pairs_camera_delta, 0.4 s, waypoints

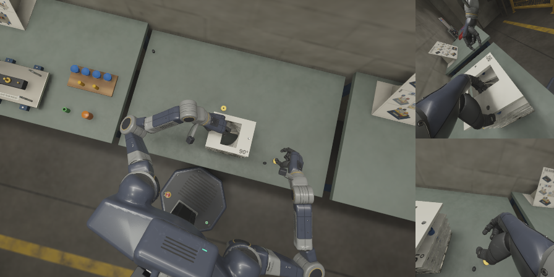R 328 77 1051, -36 -14 92, 57 -81 10, 19, tips 15 23 124, 15 70 126, 6 44 74, -10 40 66, -22 39 59. L 40 -38 1059, 2 11 99, -97 -23 4, 56, tips 15 -11 124, 23 -82 126, 7 -82 125, -10 -43 56, -22 -42 51. Base. Camera 1278, 0 -11 -99

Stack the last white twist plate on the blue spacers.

R: position x=+0 y=+1 z=+0 rotation rx=-0.1 ry=+0.4 rz=+0.1 grip=-1 thumb thumb_x=+0 thumb_y=+0 thumb_z=+0 index index_x=+0 index_y=-1 index_z=+0 middle middle_x=+0 middle_y=+0 middle_z=+0 ring ring_x=+0 ring_y=+0 ring_z=+0 little little_x=+0 little_y=+1 little_z=-1 | L: position x=+0 y=+1 z=+12 rotation rx=+0.0 ry=+0.6 rz=+0.3 grip=-14 thumb thumb_x=+4 thumb_y=-33 thumb_z=-7 index index_x=-1 index_y=+17 index_z=-2 middle middle_x=-1 middle_y=+18 middle_z=-4 ring ring_x=+0 ring_y=+1 ring_z=+0 little little_x=+1 little_y=+1 little_z=+1 | base forward=+0 left=+0 turn_left=+0.0
